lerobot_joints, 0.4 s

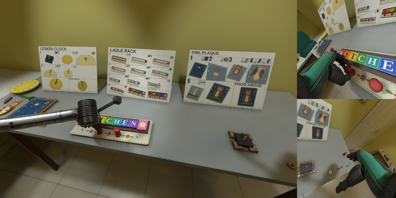R joints 115 90 -85 126 -114 101 -106, 421 -411 270, -1 0 -100, 69 -72 -1, 96, tips 15 -12 123, 21 106 124, 4 106 125, -13 107 122, -28 104 102. L joints 78 74 -88 129 37 -93 111, 437 320 58, 4 3 -100, -61 -79 -4, 19, tips 15 -31 123, 24 -65 125, 5 -64 124, -9 -40 62, -21 -39 56. Torso joints 232. Base. Head 11 32. Camera 149 18 494, 75 17 -63, 20 -98 -3
{"right_j1.pos": 115.2, "right_j2.pos": 90.4, "right_j3.pos": -85.4, "right_j4.pos": 125.9, "right_j5.pos": -114.0, "right_j6.pos": 100.5, "right_j7.pos": -105.8, "right_grip.pos": 100, "right_thumb_x.pos": 15.0, "right_thumb_y.pos": -12.0, "right_thumb_z.pos": 123.1, "right_index_x.pos": 21.1, "right_index_y.pos": 105.7, "right_index_z.pos": 124.2, "right_middle_x.pos": 4.0, "right_middle_y.pos": 106.3, "right_middle_z.pos": 125.3, "right_ring_x.pos": -12.5, "right_ring_y.pos": 106.7, "right_ring_z.pos": 121.6, "right_little_x.pos": -28.1, "right_little_y.pos": 104.4, "right_little_z.pos": 102.2, "left_j1.pos": 77.9, "left_j2.pos": 73.9, "left_j3.pos": -88.4, "left_j4.pos": 129.0, "left_j5.pos": 37.2, "left_j6.pos": -93.2, "left_j7.pos": 111.3, "left_grip.pos": 20, "left_thumb_x.pos": 15.5, "left_thumb_y.pos": -30.6, "left_thumb_z.pos": 123.1, "left_index_x.pos": 24.0, "left_index_y.pos": -65.0, "left_index_z.pos": 124.5, "left_middle_x.pos": 5.4, "left_middle_y.pos": -63.7, "left_middle_z.pos": 123.5, "left_ring_x.pos": -9.4, "left_ring_y.pos": -39.9, "left_ring_z.pos": 62.0, "left_little_x.pos": -20.7, "left_little_y.pos": -39.3, "left_little_z.pos": 56.3, "t1.pos": 232.4, "forward.pos": 0.0, "left.pos": 0.0, "turn_left.pos": 0.0, "pan.pos": 11.4, "tilt.pos": 31.6}

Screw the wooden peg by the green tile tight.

{"right_j1.pos": 115.2, "right_j2.pos": 90.4, "right_j3.pos": -85.4, "right_j4.pos": 125.9, "right_j5.pos": -114.0, "right_j6.pos": 100.6, "right_j7.pos": -105.8, "right_grip.pos": 100, "right_thumb_x.pos": 14.9, "right_thumb_y.pos": -12.0, "right_thumb_z.pos": 123.1, "right_index_x.pos": 21.1, "right_index_y.pos": 105.6, "right_index_z.pos": 124.3, "right_middle_x.pos": 3.9, "right_middle_y.pos": 106.3, "right_middle_z.pos": 125.3, "right_ring_x.pos": -12.6, "right_ring_y.pos": 106.7, "right_ring_z.pos": 121.6, "right_little_x.pos": -28.2, "right_little_y.pos": 104.3, "right_little_z.pos": 102.2, "left_j1.pos": 76.8, "left_j2.pos": 84.4, "left_j3.pos": -88.7, "left_j4.pos": 132.5, "left_j5.pos": 34.5, "left_j6.pos": -71.2, "left_j7.pos": 86.6, "left_grip.pos": 4, "left_thumb_x.pos": 17.6, "left_thumb_y.pos": -54.9, "left_thumb_z.pos": 114.2, "left_index_x.pos": 21.5, "left_index_y.pos": -51.1, "left_index_z.pos": 119.9, "left_middle_x.pos": 5.2, "left_middle_y.pos": -52.3, "left_middle_z.pos": 119.1, "left_ring_x.pos": -9.4, "left_ring_y.pos": -39.8, "left_ring_z.pos": 57.6, "left_little_x.pos": -20.9, "left_little_y.pos": -40.4, "left_little_z.pos": 53.1, "t1.pos": 232.4, "forward.pos": 0.0, "left.pos": 0.0, "turn_left.pos": 0.0, "pan.pos": 11.5, "tilt.pos": 31.5}
